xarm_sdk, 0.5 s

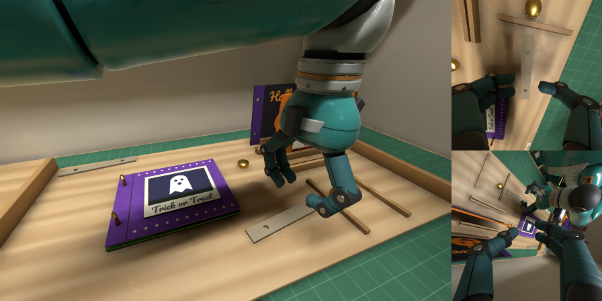R 489 -326 262, -42 57 -70, -41 57 71, 26, tips 0 -22 145, 12 21 147, -12 21 146. L 350 -189 58, 0 1 -100, -99 -15 0, 34, tips 0 26 130, 12 -25 131, -12 -25 131. Base. Head -19 30. Camera 193 -29 246, 82 -28 -50, -32 -95 0
right.set_servo_cartesian([489.4, -325.8, 262.1, 134.5, -0.4, -144.1])
right.set_gripper_position(177)
right.move_thumb(0.0, -22.4, 145.0)
right.move_index(11.5, 20.8, 146.5)
right.move_middle(-11.5, 21.2, 146.3)
left.set_servo_cartesian([349.7, -189.4, 58.3, 179.9, 0.4, -81.3])
left.set_gripper_position(227)
left.move_thumb(0.0, 26.1, 129.8)
left.move_index(11.5, -24.7, 130.6)
left.move_middle(-11.5, -24.8, 130.6)
base.move(0.0, 0.0, 0.0)
head.move(-18.6, 30.1)

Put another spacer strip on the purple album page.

right.set_servo_cartesian([489.4, -325.8, 261.9, 134.5, -0.4, -144.1])
right.set_gripper_position(174)
right.move_thumb(0.0, -22.2, 144.9)
right.move_index(11.5, 21.2, 146.4)
right.move_middle(-11.5, 20.5, 146.2)
left.set_servo_cartesian([349.9, -186.7, 16.7, 180.0, 0.3, -80.7])
left.set_gripper_position(226)
left.move_thumb(0.0, 25.9, 129.7)
left.move_index(11.5, -24.4, 130.7)
left.move_middle(-11.5, -24.5, 130.6)
base.move(0.0, 0.1, 0.0)
